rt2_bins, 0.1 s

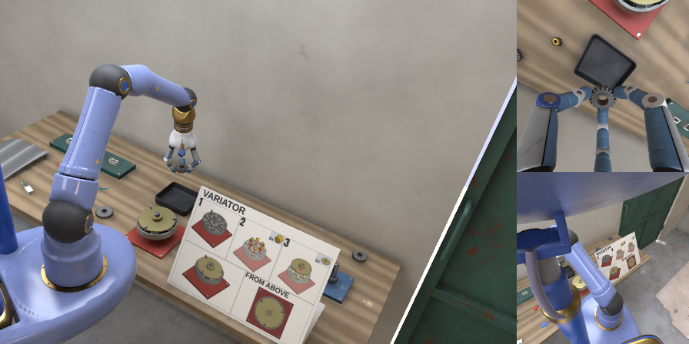R 509 246 141, 0 0 -100, -46 89 0, 35, tips 0 -27 146, 23 13 146, -20 11 145. Base. Camera -185 -911 1130, 54 60 -59, 80 -59 12

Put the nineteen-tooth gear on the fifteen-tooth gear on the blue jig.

0 130 115 130 129 128 125 220 128 128 128 128 128 128 128 128 128 128 128 128
